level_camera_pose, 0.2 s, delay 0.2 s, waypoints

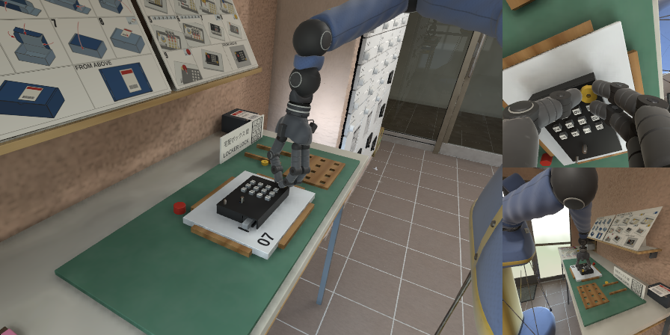R 112 437 785, -11 99 -12, 58 -3 -81, 11, tips 0 -17 176, 15 17 177, -15 16 177. Base. Camera 522, 3 46 89, 100 -6 0
R528609446489599488558497419011t500500500i500500500m500500500 B500500500

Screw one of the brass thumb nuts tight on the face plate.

R528610446489599488487486402000t500505498i500497499m500497499 B500500501
